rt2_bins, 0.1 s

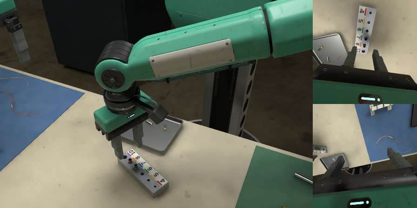R 638 -272 1112, 0 0 -100, 0 -100 0, 110. L 610 14 934, 0 0 -100, 95 -32 0, 40. Camera 971 319 1437, -65 -41 -63, -52 86 -3

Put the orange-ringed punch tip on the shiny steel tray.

0 128 128 128 128 128 128 0 128 128 128 128 128 128 162
